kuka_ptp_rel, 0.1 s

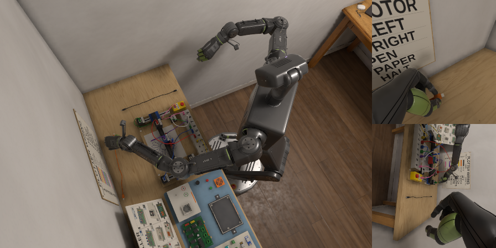R joints 34 81 -27 127 96 -47 -65, 440 -252 225, 67 0 -74, 0 100 0, 10, tips 15 29 124, 15 64 125, 6 44 74, -10 41 66, -21 39 59. L joints 69 37 -77 48 65 -34 61, 723 320 49, 26 -43 -87, -84 -54 1, 0, tips 15 -37 124, 16 -60 125, 7 -45 64, -10 -42 57, -22 -41 52. Torso joints 457. Base. Camera 209 638 1424, 11 -37 -92, -93 -37 3

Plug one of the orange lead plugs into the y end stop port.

R: GRIP(10.1)
L: PTP_REL {A1 1.18, A2 1.30, A3 -0.02, A4 2.19, A5 -0.01, A6 -2.51, A7 -0.72}
L: GRIP(0.0)
